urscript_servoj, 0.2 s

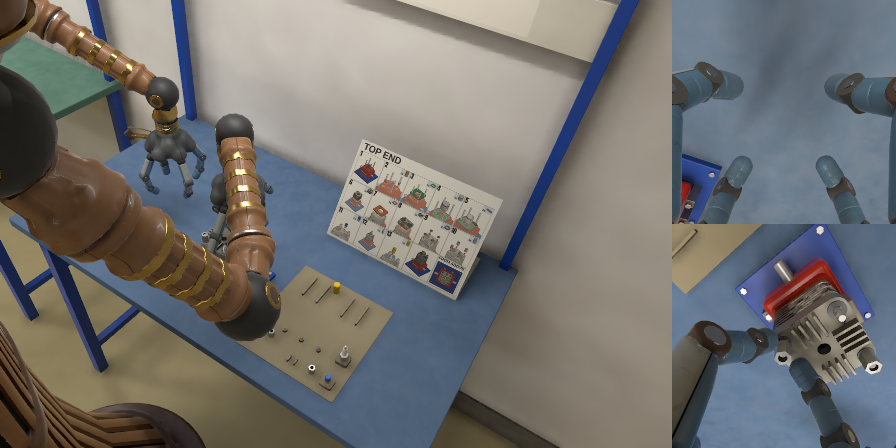R joints 24 32 -83 99 32 -101 -53, 517 64 188, 1 0 -100, -47 88 0, 22, tips 0 -21 179, 146 0 158, 0 21 178, -145 0 158. L joints 73 70 -129 103 57 -60 -43, 499 396 115, 0 0 -100, -1 100 0, 101, tips 0 60 179, 61 0 179, 0 -60 179, -60 0 179. Torso joints 691. Base. Camera 72 -745 1108, 49 52 -69, 78 -62 9
servoj([0.4208, 0.5545, -1.4527, 1.7272, 0.5527, -1.7616, -0.9273]) # right
rq_move(226) # right
set_thumb([0.000, -0.021, 0.179]) # right
set_index([0.146, 0.000, 0.158]) # right
set_middle([0.000, 0.021, 0.178]) # right
set_ring([-0.145, 0.000, 0.158]) # right
servoj([1.2668, 1.2174, -2.2545, 1.7996, 0.9950, -1.0496, -0.7428]) # left
rq_move(123) # left
set_thumb([0.000, 0.060, 0.179]) # left
set_index([0.061, 0.000, 0.179]) # left
set_middle([0.000, -0.060, 0.179]) # left
set_ring([-0.060, 0.000, 0.179]) # left
set_torso([0.691])
set_base([0.000, 0.000, 0.0000])

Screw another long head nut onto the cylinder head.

servoj([0.4340, 0.6521, -1.5531, 1.7281, 0.6508, -1.7010, -1.3117]) # right
set_index([0.062, 0.000, 0.179]) # left
set_base([0.000, 0.000, 0.0001])
